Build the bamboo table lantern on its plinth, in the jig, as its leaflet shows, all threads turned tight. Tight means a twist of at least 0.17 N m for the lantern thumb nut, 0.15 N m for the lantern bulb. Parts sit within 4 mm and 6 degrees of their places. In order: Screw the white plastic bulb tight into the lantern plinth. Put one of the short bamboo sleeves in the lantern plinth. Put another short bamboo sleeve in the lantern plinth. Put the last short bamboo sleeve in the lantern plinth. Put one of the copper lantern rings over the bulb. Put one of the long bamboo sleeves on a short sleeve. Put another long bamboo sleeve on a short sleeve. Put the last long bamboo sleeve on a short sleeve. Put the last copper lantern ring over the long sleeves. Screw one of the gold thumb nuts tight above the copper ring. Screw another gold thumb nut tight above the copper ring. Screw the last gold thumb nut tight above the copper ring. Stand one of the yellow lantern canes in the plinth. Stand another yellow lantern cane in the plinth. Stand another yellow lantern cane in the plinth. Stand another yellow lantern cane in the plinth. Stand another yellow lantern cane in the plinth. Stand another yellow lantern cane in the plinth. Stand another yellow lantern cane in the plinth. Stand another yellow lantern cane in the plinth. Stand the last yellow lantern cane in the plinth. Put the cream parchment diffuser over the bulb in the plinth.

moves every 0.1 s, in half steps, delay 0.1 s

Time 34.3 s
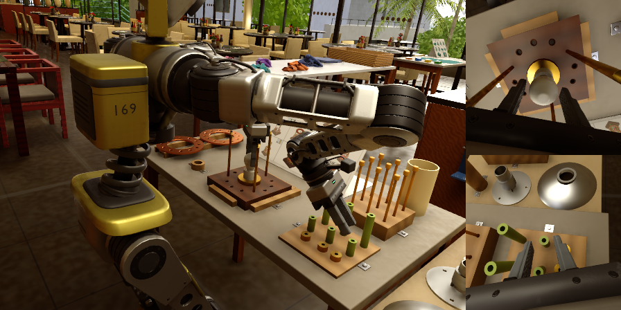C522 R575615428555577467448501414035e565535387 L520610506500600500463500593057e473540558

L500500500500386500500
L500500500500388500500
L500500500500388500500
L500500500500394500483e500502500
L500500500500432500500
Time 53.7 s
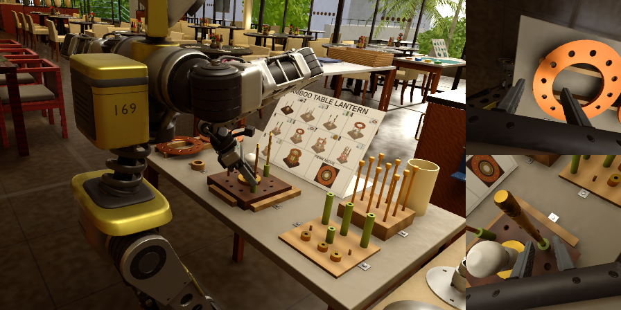C522 R522614488563578499498500400032e543528467 L442619566500600500578500563060e374540553

R537432490503530526500
R566448483506542539500
R583468475511550545500
R586482467516550544500
R585492459520550542500
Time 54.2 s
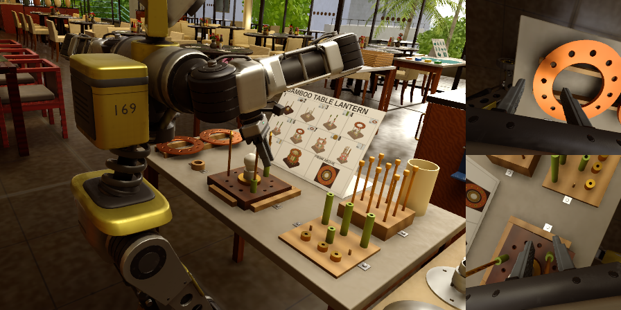C522 R534601484538592488469500405032e560520444 L442619566500600500578500563060e374540553

R582500450524550541503
R576508442526550539500
R569512435528550535500
R562516428533548532500
R556518423537548528500
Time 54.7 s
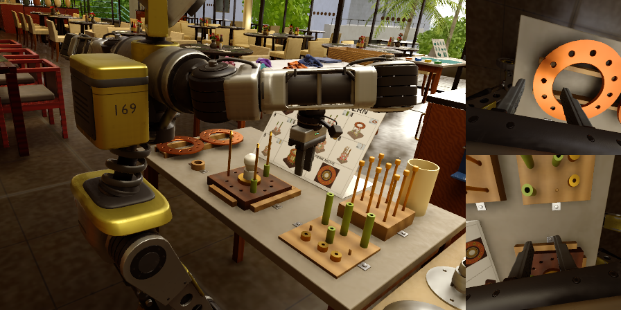C522 R555601470498600502429500429035e568528400 L442619566500600500578500563060e374540553

R547520418539550526500
R539520416540550522500
R531522413540548518500
R525522412541546512500
R515524419529534507500
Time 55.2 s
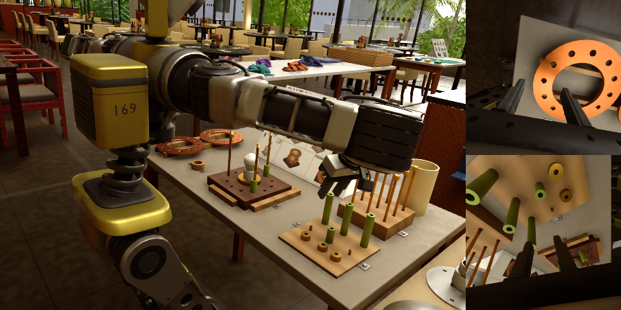C522 R567606449485589543405500467035e549537361 L442619566500600500578500563060e374540553

R505526434518520504500e436506455
R502530466e472508483
R501530492
R500520502
R498508502
